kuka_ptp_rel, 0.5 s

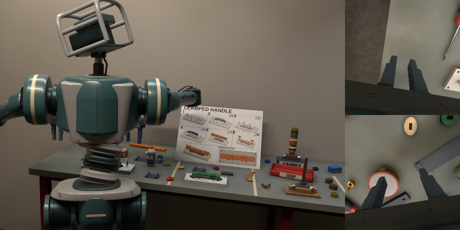R joints 86 41 -97 103 -96 82 -75, 454 -165 886, 1 0 -100, -68 -74 0, 62. L joints 58 44 -58 106 71 -104 33, 445 206 902, 0 -1 -100, -35 -94 1, 22. Torso joints 383. Base. Camera -1241 -37 1388, 96 -18 -21, -18 -98 5

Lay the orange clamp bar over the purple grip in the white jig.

R: PTP_REL {A1 -0.74, A2 -1.25, A3 3.09, A4 -19.67, A5 2.37, A6 1.37, A7 28.38}
